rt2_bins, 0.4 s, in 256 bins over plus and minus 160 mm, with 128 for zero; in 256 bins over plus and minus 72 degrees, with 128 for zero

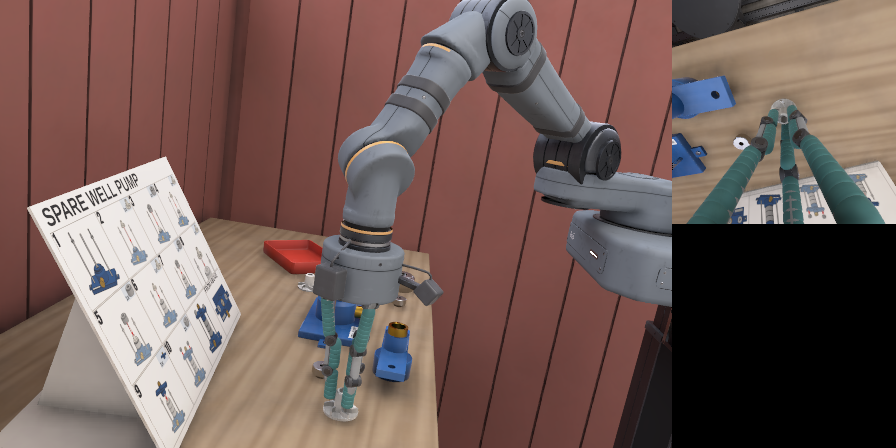R 500 341 33, 0 0 -100, -50 87 0, 17. Base. Camera 461 1018 410, 11 -97 -23, -98 -14 13

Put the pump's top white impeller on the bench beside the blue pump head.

0 128 128 125 128 128 128 230 128 128 128
